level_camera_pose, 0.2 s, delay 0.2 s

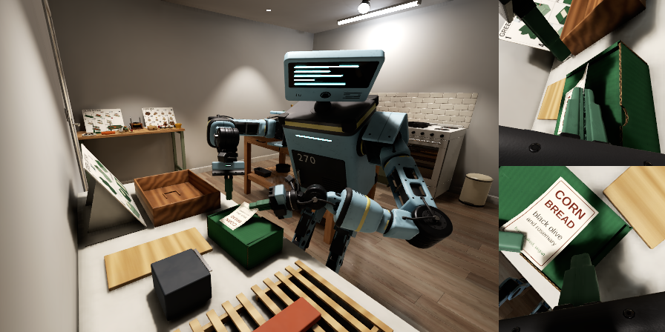R -69 349 751, 3 94 -34, -99 0 -10, 0. L 16 371 716, -92 30 24, 37 88 29, 0. Base. Camera 488, 0 30 95, 100 -1 0
R483587438503594466401500490000 L504593429408530524537588529000 B500500500

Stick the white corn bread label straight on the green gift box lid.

R485592421503594466401500490000 L505596430408530524537588529000
